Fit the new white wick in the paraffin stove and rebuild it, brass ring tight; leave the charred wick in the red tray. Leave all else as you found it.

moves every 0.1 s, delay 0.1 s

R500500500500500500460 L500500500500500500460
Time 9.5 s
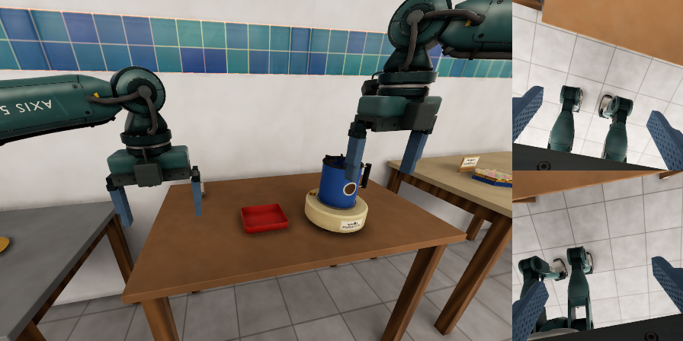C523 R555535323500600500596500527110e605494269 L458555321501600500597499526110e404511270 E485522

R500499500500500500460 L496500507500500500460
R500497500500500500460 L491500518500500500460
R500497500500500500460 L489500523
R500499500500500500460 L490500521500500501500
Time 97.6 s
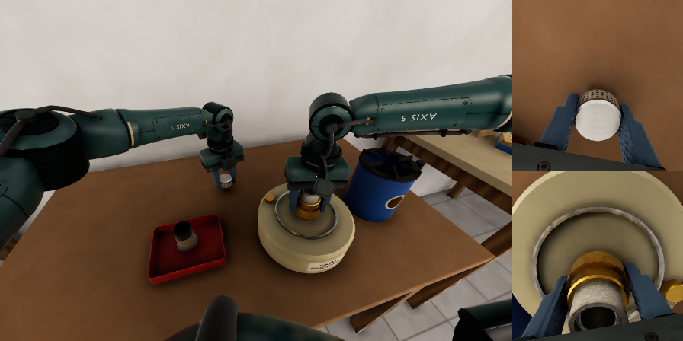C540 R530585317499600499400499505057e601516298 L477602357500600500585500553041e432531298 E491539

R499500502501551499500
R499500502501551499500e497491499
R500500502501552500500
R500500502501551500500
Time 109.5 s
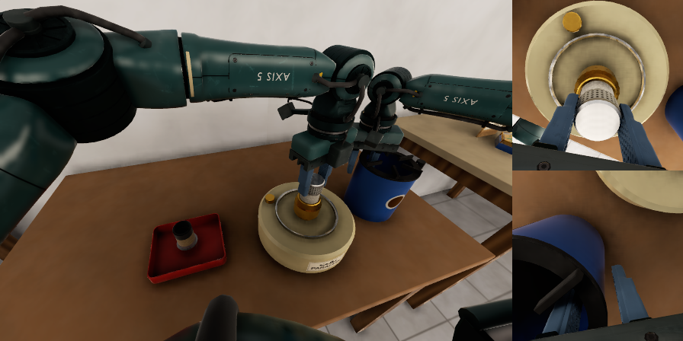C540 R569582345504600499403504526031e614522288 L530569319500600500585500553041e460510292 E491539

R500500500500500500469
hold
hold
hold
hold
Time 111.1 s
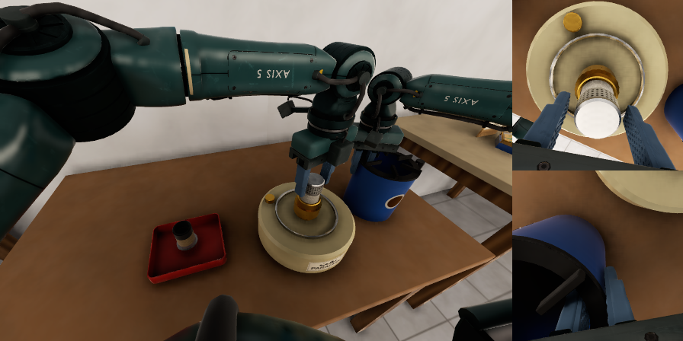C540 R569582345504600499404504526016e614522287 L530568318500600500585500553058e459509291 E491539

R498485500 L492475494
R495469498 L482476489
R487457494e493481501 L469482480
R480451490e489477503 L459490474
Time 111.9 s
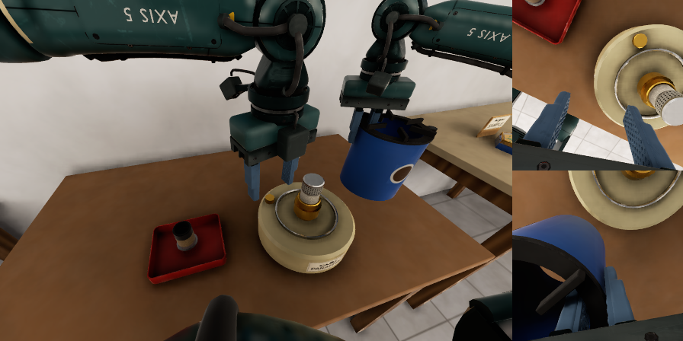C540 R556552339503600499403503526016e608511289 L504555302500600501585500553058e433498287 E491539

R467459484500499499500e478476505 L454496471e453494480
R465462483e476476504 L454496471
R460468481500499499500e473478505 L454496471
R456477479e471480506 L457496473
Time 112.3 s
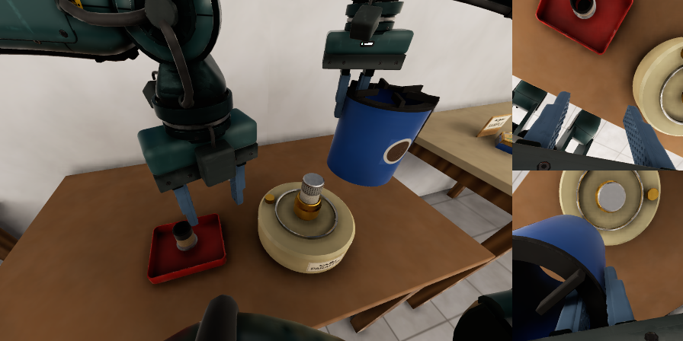C540 R541535332503600499403503525016e599501291 L484553290500600501585499553058e412496278 E491539

R453488478500498499500e470483506 L467497479
R454496479e470486506 L479498487
R463500483e475490505 L490499494
R474501488e482493504 L497500498
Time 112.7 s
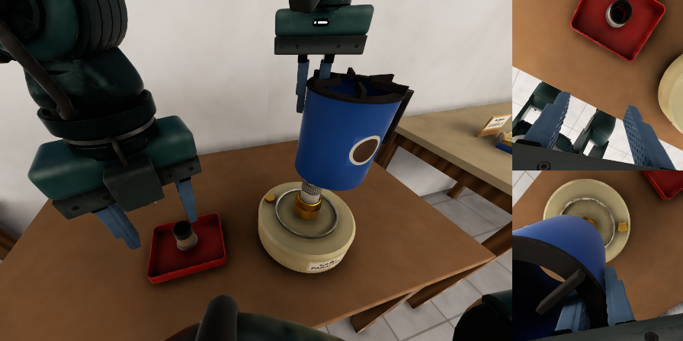C540 R520530323503600499403503524016e586493293 L472551282500600500585500553058e398497269 E491539

R488501494e491496502
R497500498e497498500 L500500500
hold
hold
R500508501500500498500
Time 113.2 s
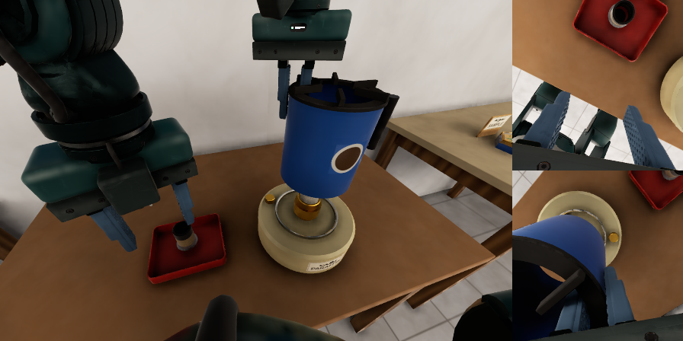C540 R515531321503600499403503523016e582492294 L471551282500600500585500553058e397497269 E491539

R499519501
R500527501501500498500
R500531500
R500535500
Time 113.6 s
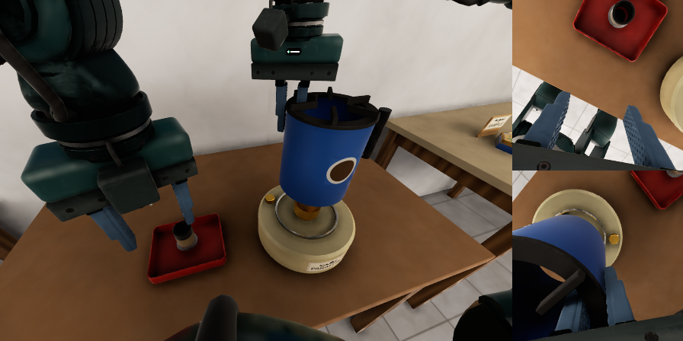C540 R515539321504600500403504523016e583494296 L471551282500600500585500553058e397497269 E491539

R500536500
R501530500
R501521500
R500514500e499502502
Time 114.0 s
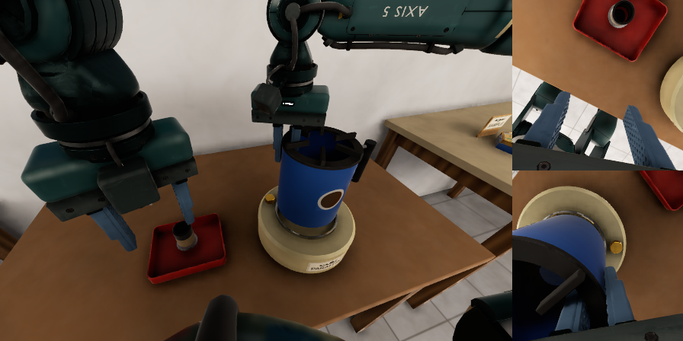C540 R515555321504600500403504523016e585500299 L471551282500600500585500553058e397497269 E491539

R500510499e499500501
R500508500e499501501
R500507500e499502502
R499505500e499501501
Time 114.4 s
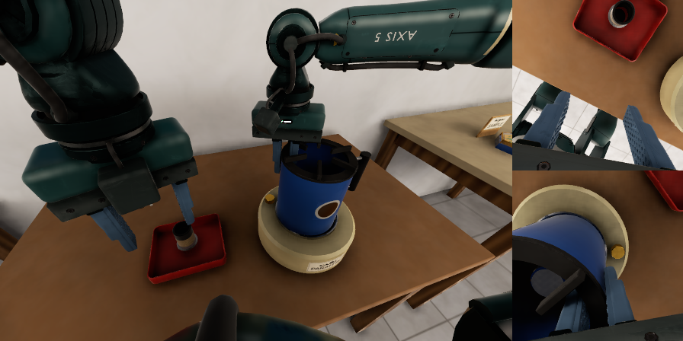C540 R515560321504600500403504523016e585502300 L471551282500600500585500553058e397497269 E491539

hold
R500500499
hold
R500501499500500500517
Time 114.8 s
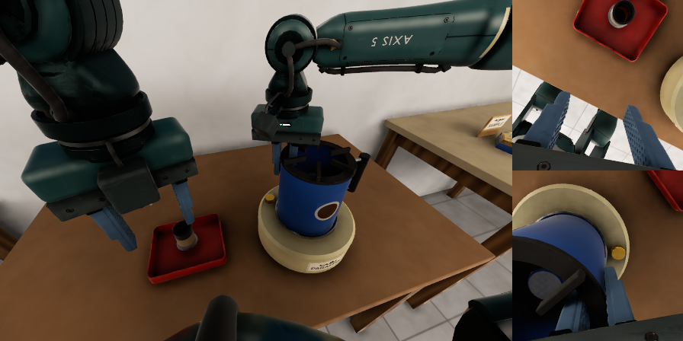C540 R515562321504600500403504523016e584502300 L471551282500600500585500553058e397497269 E491539

R500500499
R500499500
R500498500
R500498500
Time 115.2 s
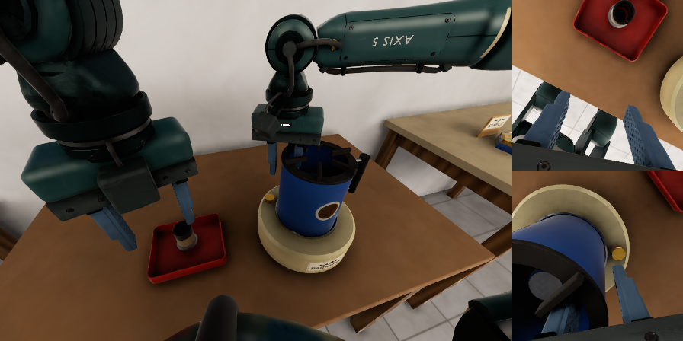C540 R515561321504600500403504523033e585502300 L471551282500600500585500553058e397497269 E491539

hold
R500497500
R500488500
R500478500
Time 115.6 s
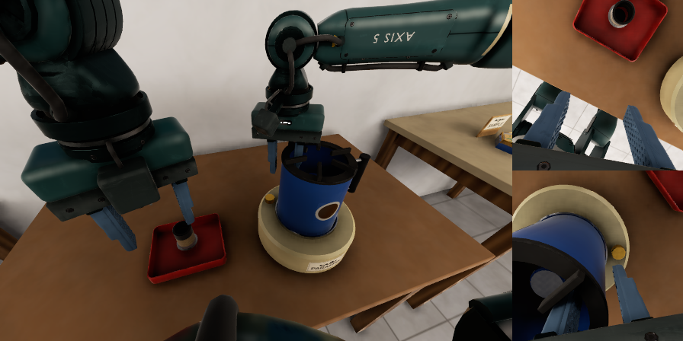C540 R515560321505600500403504523033e584501300 L471551282500600500585500553058e397497269 E491539

R500468500
R502463499500500500537
R512468495
R524476491500500501500
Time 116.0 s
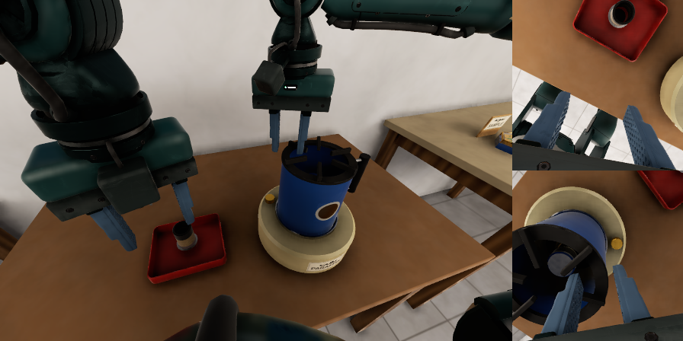C540 R516546320504600500403504523038e584497298 L471551282500600500585500553058e397497269 E491539

R536484487
R543489484500500501500
R545492483500500501500e541509475
R543493484499500501500e537511474
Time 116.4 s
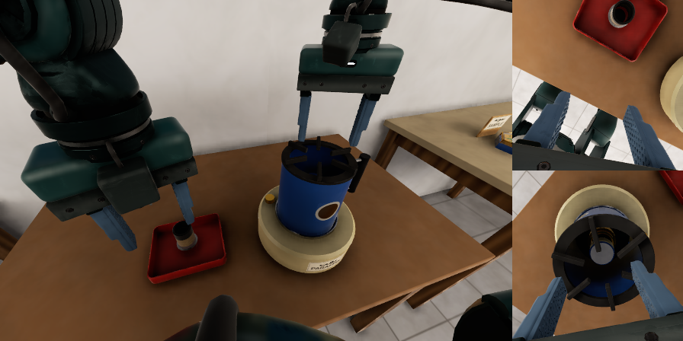C540 R532539314502600500403502523070e597498290 L471551282500600500585500553058e397497269 E491539

R534495487499500501500
R522497491500500501500
R510498496
R503499499
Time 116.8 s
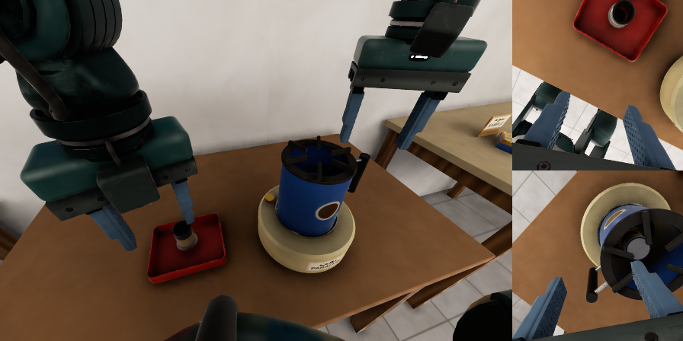C540 R545537309500600500403500523070e610503281 L471551282500600500585500553058e397497269 E491539

hold
hold
hold
hold
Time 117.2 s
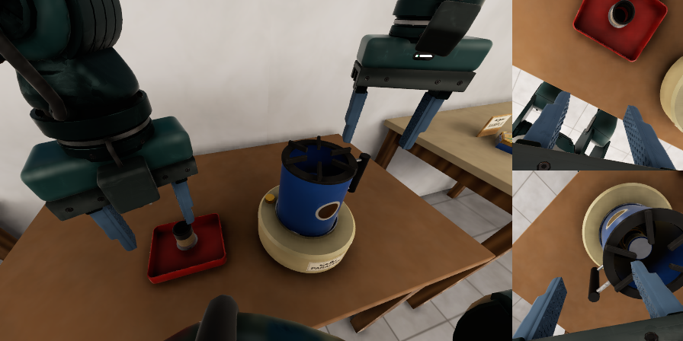C540 R545537309500600500403500523070e611503280 L471551282500600500585500553058e397497269 E491539

hold
hold
hold
hold
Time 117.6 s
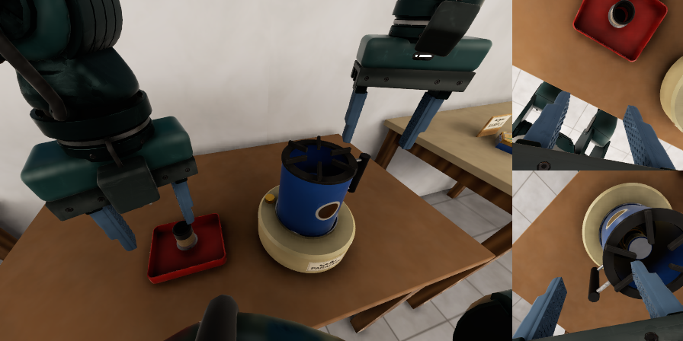C540 R545537309500600500403500523070e611503280 L471551282500600500585500553058e397497269 E491539

done
